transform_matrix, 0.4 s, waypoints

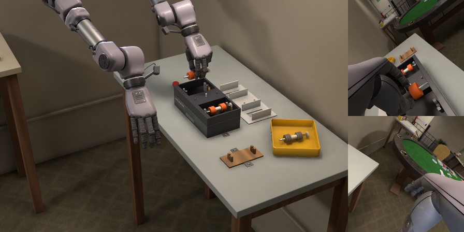R 620 44 166, 0 0 -100, 100 0 0, 96, tips 15 -12 123, 26 105 124, 5 106 125, -16 106 122, -40 102 103. L 321 322 148, 0 0 -100, -99 -16 0, 13, tips 15 -32 124, 22 -59 125, 5 -61 125, -12 -42 56, -28 -40 51. Base. Camera 1942 -349 1124, -79 28 -55, 35 94 -2
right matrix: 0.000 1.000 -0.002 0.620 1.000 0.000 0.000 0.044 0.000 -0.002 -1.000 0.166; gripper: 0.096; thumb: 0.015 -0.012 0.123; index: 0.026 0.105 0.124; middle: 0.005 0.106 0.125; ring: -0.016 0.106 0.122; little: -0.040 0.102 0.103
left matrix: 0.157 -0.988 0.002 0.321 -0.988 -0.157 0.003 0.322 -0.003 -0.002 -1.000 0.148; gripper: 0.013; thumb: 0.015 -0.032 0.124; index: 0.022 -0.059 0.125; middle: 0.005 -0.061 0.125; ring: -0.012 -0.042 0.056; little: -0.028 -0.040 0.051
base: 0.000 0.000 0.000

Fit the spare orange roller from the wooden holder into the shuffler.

right matrix: 0.000 1.000 0.000 0.621 1.000 0.000 0.000 0.044 0.000 0.000 -1.000 0.167
left matrix: 0.105 -0.994 0.001 0.301 -0.994 -0.105 -0.001 0.327 0.001 -0.001 -1.000 0.100; gripper: 0.000; thumb: 0.017 -0.046 0.119; index: 0.021 -0.052 0.122; middle: 0.005 -0.054 0.121; little: -0.027 -0.040 0.051
